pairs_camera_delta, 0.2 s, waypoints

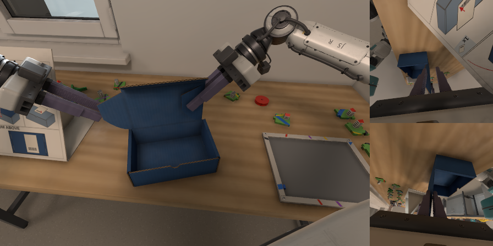R 18 -53 470, -72 60 35, 25 69 -68, 10. L -225 -31 451, 71 35 61, -25 -69 68, 29. Base. Camera 442, 0 -70 -71

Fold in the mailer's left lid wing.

R: position x=-6 y=+2 z=-2 rotation rx=+0.0 ry=-0.8 rz=-0.2 grip=-10 | L: position x=+36 y=+7 z=-8 rotation rx=+0.2 ry=+0.1 rz=-0.9 grip=+39 | base forward=+0 left=+0 turn_left=+0.0
